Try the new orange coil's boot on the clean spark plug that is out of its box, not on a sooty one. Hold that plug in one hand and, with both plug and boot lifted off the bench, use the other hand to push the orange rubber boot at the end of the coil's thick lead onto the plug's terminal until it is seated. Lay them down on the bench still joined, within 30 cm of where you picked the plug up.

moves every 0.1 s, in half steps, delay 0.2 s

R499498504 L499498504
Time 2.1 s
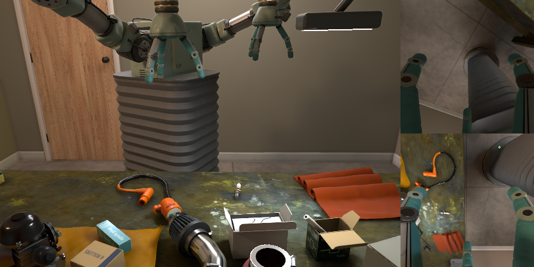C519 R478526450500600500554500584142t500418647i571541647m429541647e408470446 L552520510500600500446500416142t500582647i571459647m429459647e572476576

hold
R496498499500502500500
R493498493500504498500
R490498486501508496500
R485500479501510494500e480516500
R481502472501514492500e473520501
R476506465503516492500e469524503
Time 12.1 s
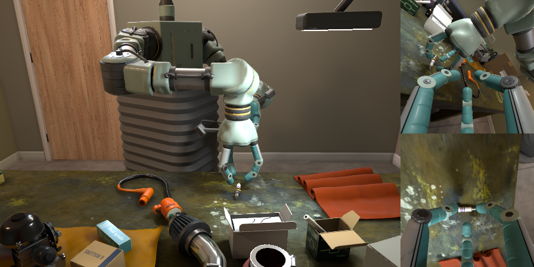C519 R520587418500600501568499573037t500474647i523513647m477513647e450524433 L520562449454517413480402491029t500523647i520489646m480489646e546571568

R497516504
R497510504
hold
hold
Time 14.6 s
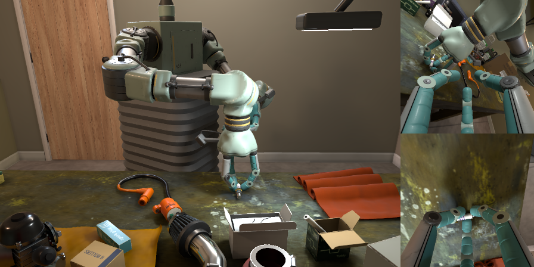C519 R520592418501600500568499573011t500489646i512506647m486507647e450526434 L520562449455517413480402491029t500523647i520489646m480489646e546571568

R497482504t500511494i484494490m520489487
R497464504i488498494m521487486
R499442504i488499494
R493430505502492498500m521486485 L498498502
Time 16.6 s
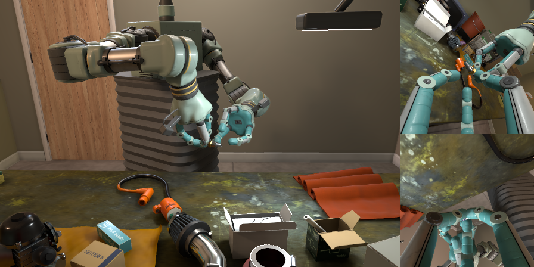C519 R498565425520590537454475585004t500492644i507502643m487508647e421514433 L512566433453517413480402491029t500523647i520489646m480489646e536566554

hold
hold
hold
hold
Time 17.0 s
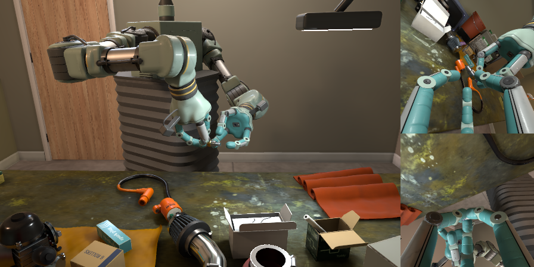C519 R497565425520590538453475585004t500492644i507502643m487508647e421514433 L511566431454517413480402491029t500523647i520489646m480489646e535565552

hold
Le516486499
Le531476499
Rm520487487 Le543464500
Le543460498
Le541458497
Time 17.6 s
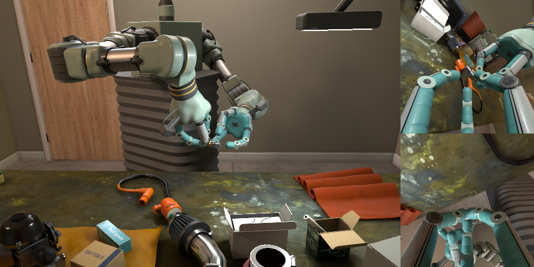C519 R497565425520590538453475585004t500492644i507502643m487508647e421514433 L511566430454517413480402491029t500523647i520489646m480489646e539562552

Le538458495
Le532458494
Le528458493
Le522462492
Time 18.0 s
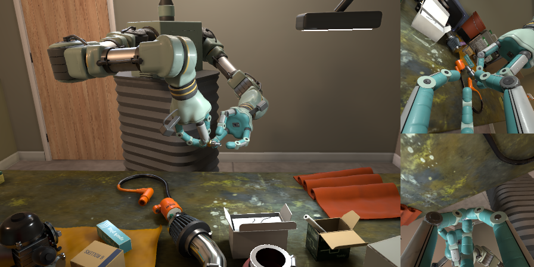C519 R497565425520590538453475585004t500492644i507502643m487507647e421515433 L511566430454517413480402491029t500523647i520489646m480489646e546556552

L497496504e514468490
L492498499500500498500
L489498492498500498500
L483500483499500496500
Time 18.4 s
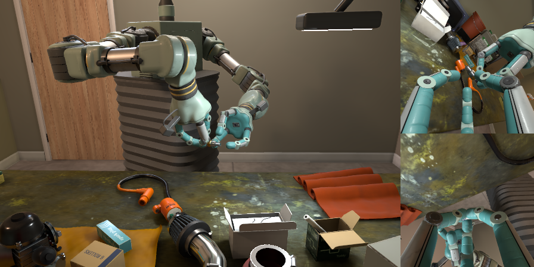C519 R497565425520590538453475585004t500492644i507502643m487507647e421514433 L511566430454517413480402491029t500523647i520489646m480489646e550550551

L480500476
L482500476498500498500
L484500479
L488500486
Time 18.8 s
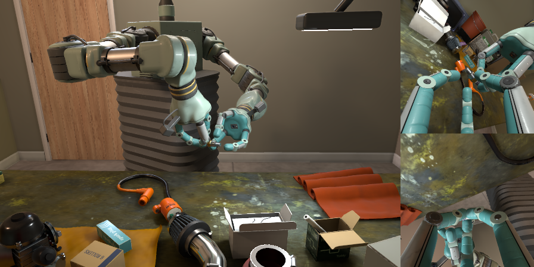C519 R497565425520590538453475585004t500492644i507502643m487507647e421514433 L509567427454518413478403492029t500523647i520489646m480489646e545550548

hold
hold
L497496504
Lt500498499
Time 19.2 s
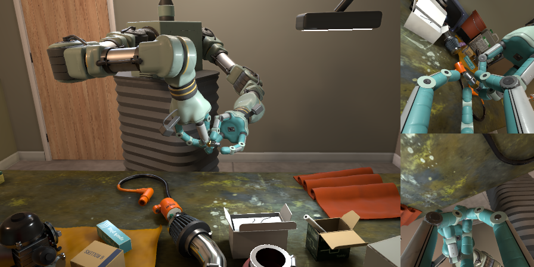C519 R497565425520590538453475585004t500492644i507502643m487507647e421514433 L507567424454517413478403492029t500523647i520489646m480489646e542551546

Lt500494499i496502500m504502500
Lt500494500
Li496502500m504502500
Rm520486487 Lt500502500i500501500m504503500
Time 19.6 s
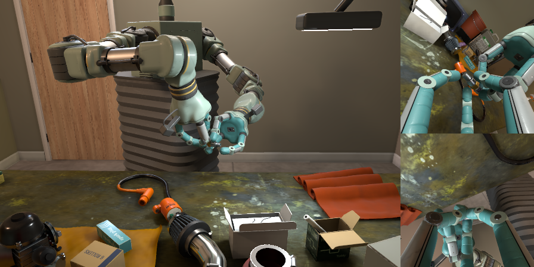C519 R497565425520590538453475585004t500492644i507502643m487507647e421514433 L507567424454517413478403492026t500520646i518489646m482489646e541551546

Li501500500m504502500
Lm504503500
Lm504503500
Lm504503500
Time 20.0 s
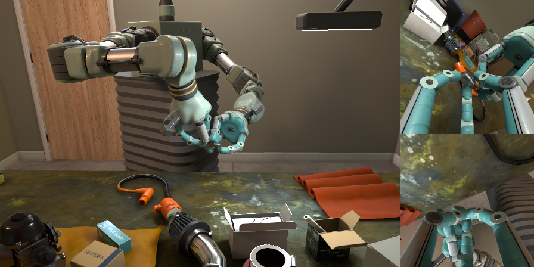C519 R497565425520590538453475585004t500492644i507502643m487507647e421514433 L507567424454517413478403492022t500521647i518490647m487492647e541551546

Lt500498499i498501499m502501499
Lt500487495i485509492m514508491
Lt500477488i473516482m525515480
Lt500473484i470517477m529518474
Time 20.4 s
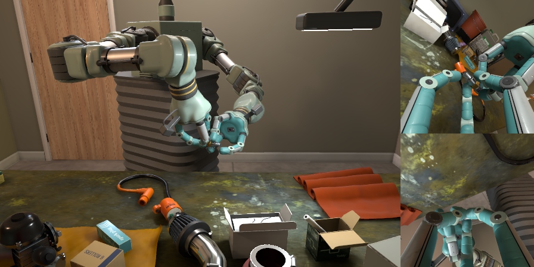C519 R497565425520590538453475585004t500492644i507501643m487507647e421514433 L507567424454517413478403492017t500520646i515491645m490493646e541551546

Li479514484m524517478
R499496504498500500500 Lt500474485m524518479
Lt500480490i487510492m517515486
Lt500482491i489509493m515514488
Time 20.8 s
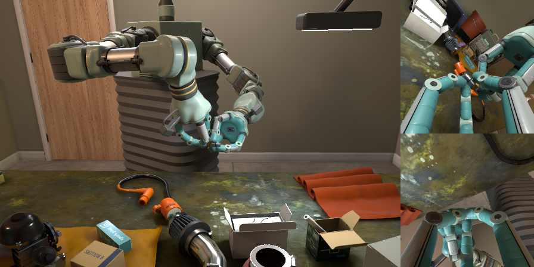C519 R497565425520590538453475585004t500492644i507501643m487507647e421514433 L507567424454517413478403492007t500518645i507494641m495494643e541551546

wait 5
Lt500481490i489510492m515515487
L499494506
hold
hold
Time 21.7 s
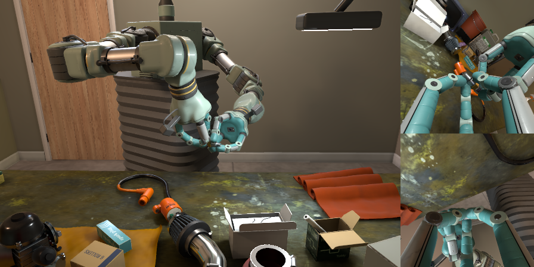C519 R497565425520591537453476585004t500492644i507501643m487507647e421514433 L507567424454517413478403492007t500518646i507494642m495494644e541551546

Ri488496492m519487487
Rt500505498i494498497m509493495 Lm514516487
Rt500499500i501500500m500500501
Rt500498500i501501500m499501500
Rt500497500i502501500m498501500
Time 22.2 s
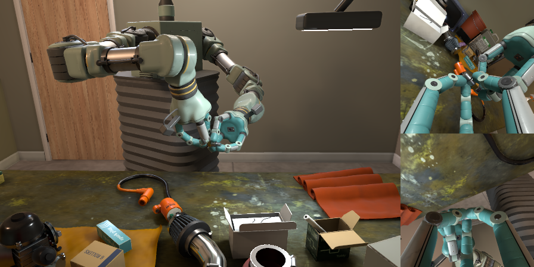C519 R497565425520591537453476585005t500492644i507501643m486507647e421514433 L507567424454517413478403492007t500518646i507495642m495494644e542550546

Rt500497500i503502500m497501499
Rt500491501i507505501m495503499 Li490510493m514517487
Rt500491501i508506502
Rt500492502i507506503m498502500
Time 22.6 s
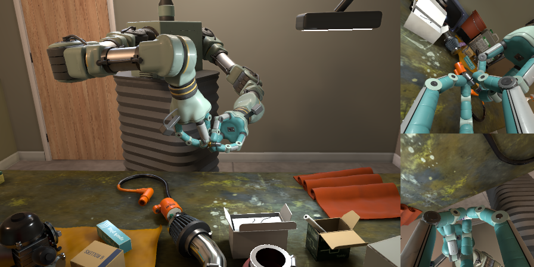C519 R497565425520591537453476585011t500488645i510503643m483509647e421514433 L507567424454517413478403492007t500518646i507495642m495494644e542550546

Ri505505502m500501500
Rt500498501i503503502 Lt500480489m513517487
R498492500i502502501
R494484497t500499500
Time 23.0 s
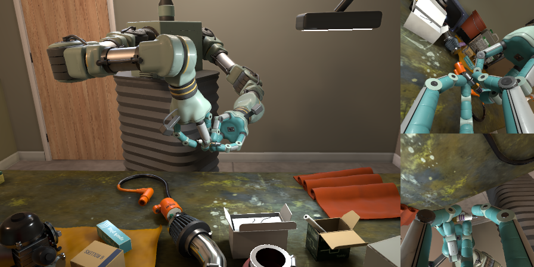C519 R497565425520591537453476585026t500479646i518509646m481511647e421514433 L507567424454517413478403492007t500519646i507495642m495495644e542550546

R492466490
R487448483t500499500i501501500 Lt500479489i491509494
R476444477494496501500t500491500i508505500m493504500
R462454475485490503500
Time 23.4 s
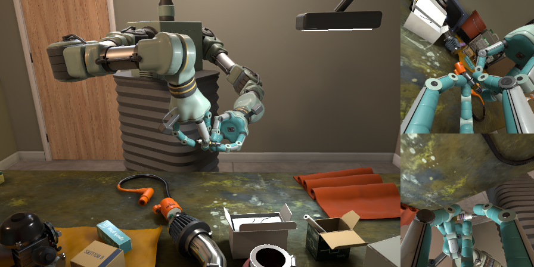C519 R497562424520591537453476585028t500478647i519510646m481511647e421513433 L507567424454517413478403492007t500519646i507495642m495495644e542550546

R444476474473482505500
R427498475460474507500
R415516477453468512500
R409526477449466515500
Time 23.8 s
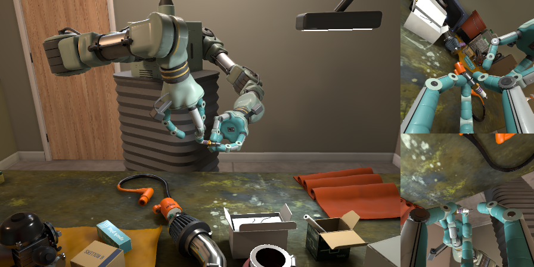C519 R490556419517594530448482584044t500470647i526515646m474515647e417510434 L507567424454517413478403492007t500519646i507495642m495495644e542550546

R409530477450464517500 Lt499478488i492509494m513518487
R412534478452464518500
R422540482458468517500
R437548487467476516500
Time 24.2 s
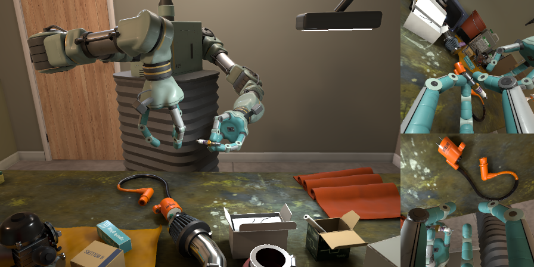C519 R476561414506600505434500575045t500469647i527515646m474515647e405509437 L507567424454517413478403492007t500519646i507495642m495495644e542550546

R459550493478484510500
R478546496 Li493509495
R492532501
R498518502
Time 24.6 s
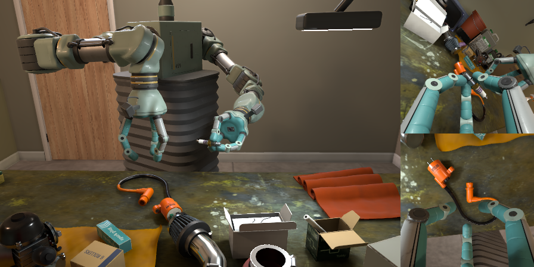C519 R466569411498599488424507565045t500469647i527515646m474515647e399510440 L507567424454517413478403492007t500519646i507495642m495495644e542550546

hold
Lt499477487m512519487
hold
hold
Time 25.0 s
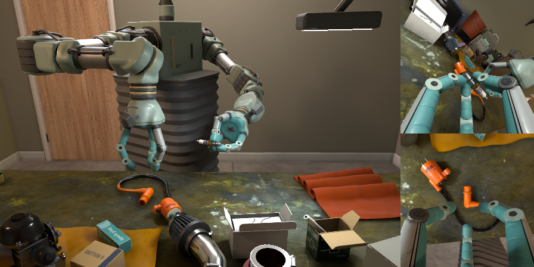C519 R465572411498599487423507564045t500469647i527515646m474515647e399511440 L507567424454517413478403492007t500519646i507495643m495495644e542550546

R499506504
R499518504500500502500 Lt499477487i494509496
R499540504
R501556504498502502500
R501564504
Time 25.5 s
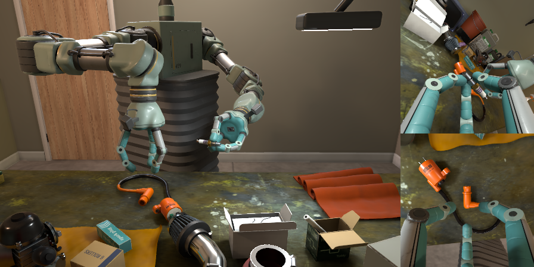C519 R465575411497599487423507564045t500469647i527515646m474515647e399511440 L507567424454517413478403492007t500519646i507495643m495495644e542550546

R499564504
R497554504
R497542504
R499530504 Lt499476486i495509495
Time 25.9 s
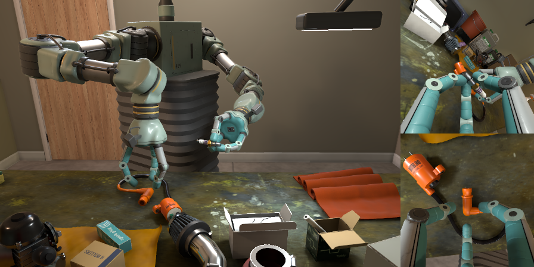C519 R465586411497599486424507565045t500469647i527515646m474515647e401513439 L507567424454517413478403492007t500519646i507495643m495495644e542550546

R499520504
R500510502
R500504502
hold
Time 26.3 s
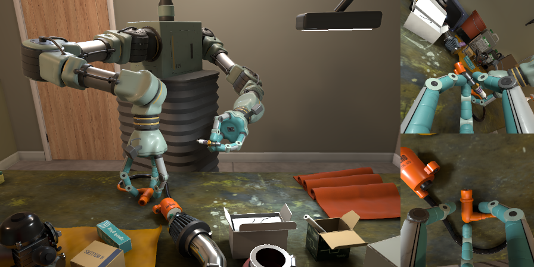C519 R465591411497599486424507565045t500469647i527515646m474515647e401514439 L507567424454517413478403492007t500518646i508495643m495495644e542550546

hold
R499500504500498500500
R499500506500496500500t500504500i497498500m503498500 Lt499476486i496509496m511520487
Rt500505500i496498500m504498500
R499500504500496500500t500505500i496498500m504498500
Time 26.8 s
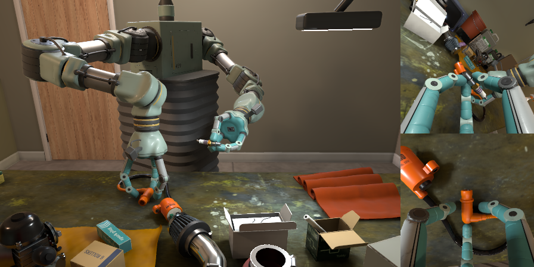C519 R465591411497599486424507564044t500470647i526515646m475515646e401514439 L507567424454517413478403492007t500518646i508495643m495495644e542550546

Rt500505500i496498500m504498500
Rt500505500i496498500m504498500
Rt500505500i496498500
Rt500505500i496498500m503498500
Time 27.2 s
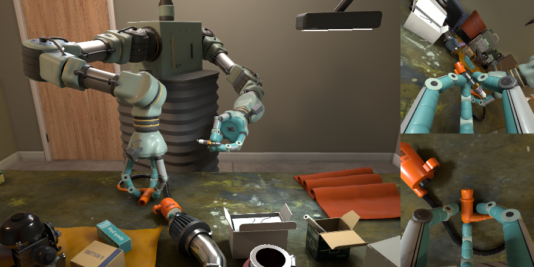C519 R465591411498599487422507563032t500477647i522512646m479512646e401514439 L507567424454517413478403492007t500518646i508495643m495495644e542550546

Rt500505500i496498500m503498501
Rt500505500i496498500m503498501
Rt500501500i496497500m503498501
Rt500505497i494496497m506497497
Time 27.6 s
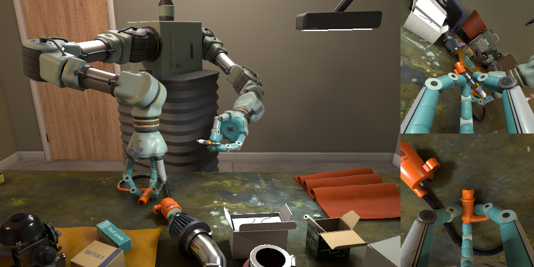C519 R465591411498599486422507563024t500481647i518511647m482510646e401514439 L507567424454517413478403492007t500518646i508495643m495495644e542550546

Rt500515492i481489489m518489489 Lt499475485i497509497
Rt500525485i471483478m529483478
Ri471484479
R499494504t500517491i478488486m522488486
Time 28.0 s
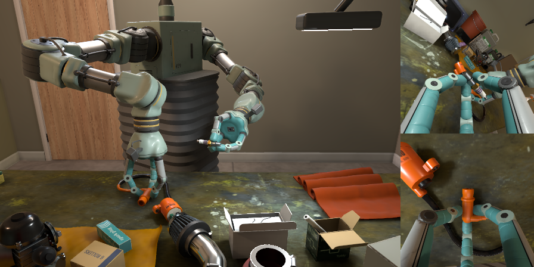C519 R465591411497599486422507563019t500484645i516509646m484509645e401514439 L507567424454517413478403492007t500518646i508495643m495495644e542550546

R499486504
R499474504
R499454506500498500500 L497496506
R500436510500492498500 L495496505502502500500
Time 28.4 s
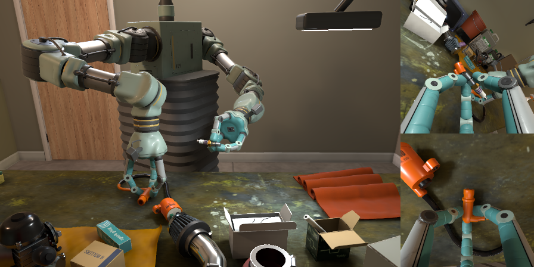C519 R465590411498599486422507563017t500485645i515509645m485508645e401514439 L507567424454517413478403492007t500518646i508495643m495495644e542550546

R500430522504476499500 L491498506504502499500
R501434539507460497500 L484498507507504497500
R502446557511438496500t500516492i478486485m522490486 L476500510509506497500
R502454569512424492500t500518490i475484482m525488484 L472502511511506496500
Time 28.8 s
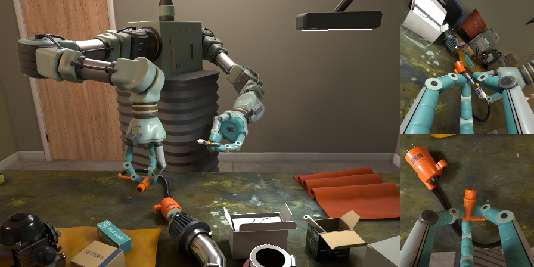C519 R465581414500599488417506555015t500486645i514509645m486507645e398512440 L506567424453519414477403491007t500518646i508495643m495495644e542549545

R502460578512414490500t500520488i472483479m527487481 L467504512511506496500
R502462580510410488500t500521487i471482477m529486479 L465504512511506496500
R504464582508408487500 L465504512513506496500
R504464580507408485500 L467502512513506496500
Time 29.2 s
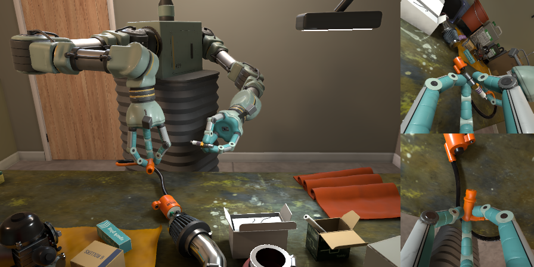C519 R466574425508600496401509514014t500487644i514509645m487507644e393510443 L501569425451525417475404486007t500518646i508495643m495495644e543545544

R507466574505414485500e477498512 L469502513513506496500
R509468565503422484500i472481478m527488480e482500509 L472502511511506496500
R514476547501440486500e496504501 L476502510509506497500
R517482531500460490500 L484500507
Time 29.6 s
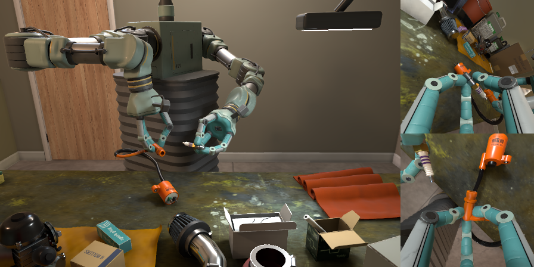C519 R467569437517599504407517467013t500487644i514510645m487506644e388509446 L496570427449532420473406480007t500518646i508495643m495495644e544541542

R513490517501478494500 L491498506
R509494508
hold
hold
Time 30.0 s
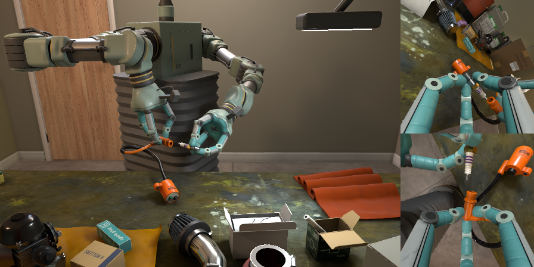C519 R470567441520598508416521451013t500487644i514509645m487506644e388509446 L494571427447534422472407478007t500518646i508495643m495495644e543540541

Ri473480477m528489480
hold
hold
Lt499475485i498509497m511519487
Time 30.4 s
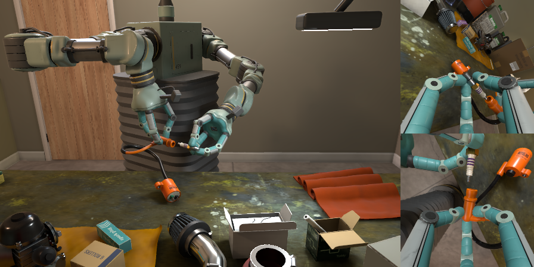C519 R470567441520598508416521450014t500487644i515510645m487507644e389509446 L494571427447534422472407479007t500518646i508495643m495495644e543539541

hold
hold
hold
hold
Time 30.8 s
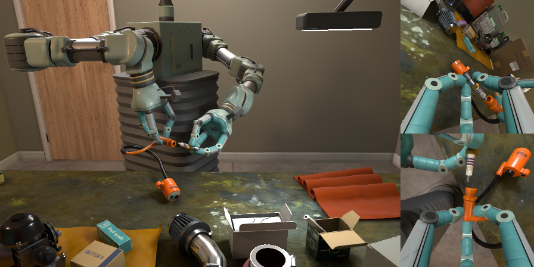C519 R470567441520598508416521450015t500486644i515509645m487507644e389509446 L494571427447534422472407479008t500518646i508495643m495494644e543539541

R505494505500498500500
R509494504500496500500
R513494504500494500500
R511494504
